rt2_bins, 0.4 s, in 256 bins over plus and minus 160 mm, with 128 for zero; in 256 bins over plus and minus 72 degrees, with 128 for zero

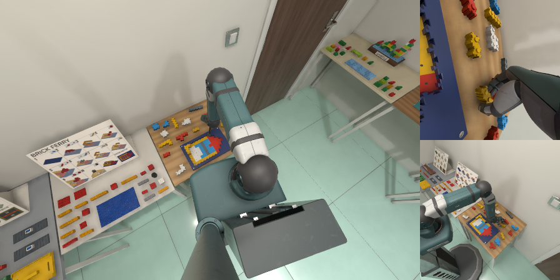R 577 -1 21, 22 -43 -87, 79 60 -10, 32, tips 15 23 124, 21 70 125, 4 71 125. Base. Camera -2 157 994, 40 -11 -91, -27 -96 0

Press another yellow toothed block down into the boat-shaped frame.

0 128 128 127 128 128 128 194 128 132 128 128 125 128 128 124 128 128 128 128
